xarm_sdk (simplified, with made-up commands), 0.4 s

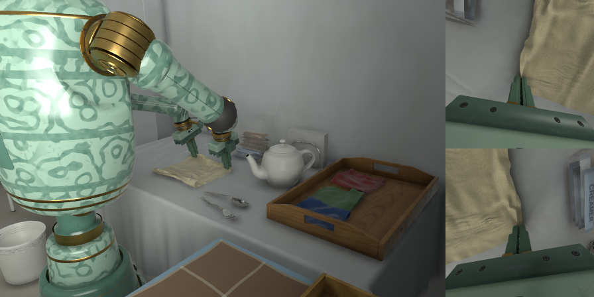R 564 -27 23, 26 9 -96, 97 -4 25, 2. L 570 159 27, 27 -9 -96, -96 -1 -27, 2. Base. Camera -332 -884 495, 68 66 -31, 69 -72 -5
right.set_servo_cartesian([564.2, -26.8, 23.0, 165.2, -5.8, 89.0])
right.set_gripper_position(14)
left.set_servo_cartesian([570.3, 159.0, 27.4, -164.4, -5.2, -90.7])
left.set_gripper_position(13)
base.move(0.0, 0.0, 0.0)

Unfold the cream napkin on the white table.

right.set_servo_cartesian([569.9, -27.2, 20.0, 164.6, -5.8, 89.0])
right.set_gripper_position(23)
left.set_servo_cartesian([575.6, 158.8, 23.7, -163.7, -5.3, -90.8])
left.set_gripper_position(22)
